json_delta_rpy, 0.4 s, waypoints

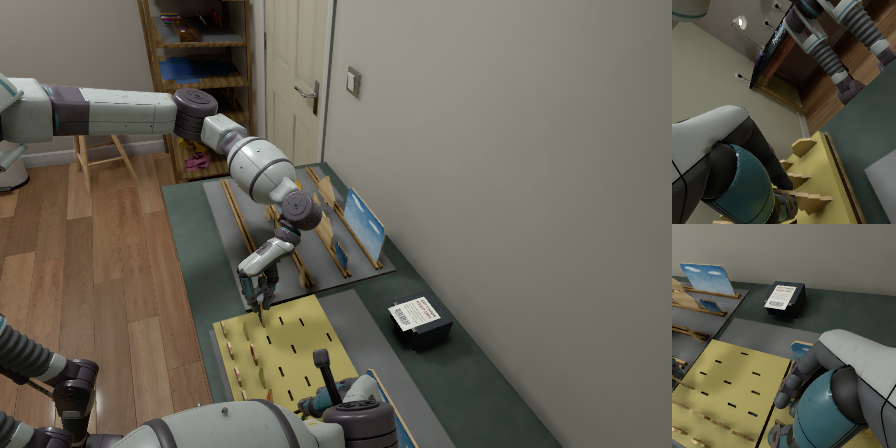R 747 -278 229, -53 39 -76, 82 46 -34, 19, tips 21 38 153, 30 78 154, 6 78 154. L 636 44 95, 6 -41 -91, 88 46 -15, 0, tips 21 -45 153, 25 -68 155, 9 -56 79. Base. Camera 685 -618 881, 13 77 -62, 99 -10 9

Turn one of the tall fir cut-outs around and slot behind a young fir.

{"right": {"position": {"x": 0.0, "y": 0.0, "z": 0.1}, "thumb": {"thumb_x": 0.2, "thumb_y": 0.2, "thumb_z": 0.6}, "index": {"index_x": 0.0, "index_y": -0.3, "index_z": -0.2}, "middle": {"middle_x": 0.0, "middle_y": 0.4, "middle_z": 0.7}}, "left": {"position": {"x": 0.1, "y": 0.0, "z": 0.1}, "grip": 0.09, "thumb": {"thumb_x": -0.1, "thumb_y": 8.9, "thumb_z": 0.0}, "index": {"index_x": -1.6, "index_y": -11.2, "index_z": -0.6}, "middle": {"middle_x": 0.0, "middle_y": 1.5, "middle_z": 7.6}}, "base": {"forward": 0.0, "left": -0.1, "turn_left": 0.0}}
